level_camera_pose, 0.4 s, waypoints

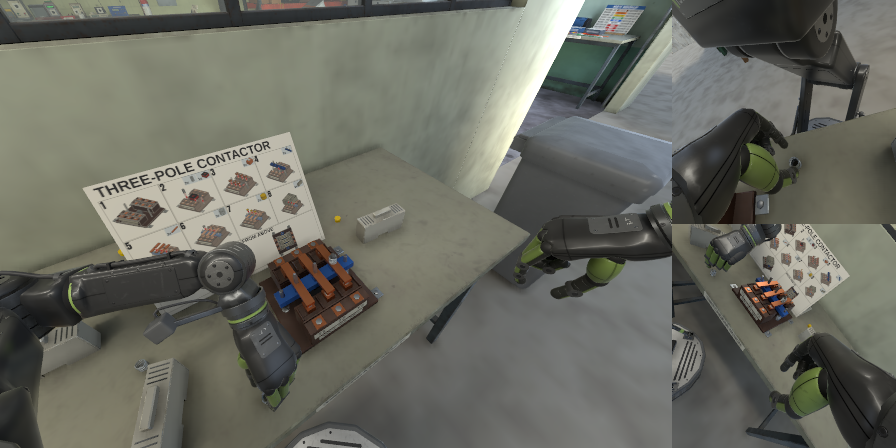R 304 323 205, 0 100 0, -86 0 52, 18, tips 15 24 124, 15 70 125, 6 44 74, -10 40 66, -21 39 60. L -120 485 106, -16 97 -17, -74 0 67, 17, tips 15 -24 124, 15 -69 126, 6 -44 74, -10 -40 66, -22 -39 59. Base. Camera 535, 0 69 72, 100 0 0
R576581301500600500414500552018t500500500i500500500m500500500r500500500l500500500 L470621276484597483426500567017t500500500i500500500m500500500r500500500l500500500 B500500500

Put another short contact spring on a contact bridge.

R576581301499600500414499552017i500499500 L470629277484597483426500567016m500500499r500500499l501500500
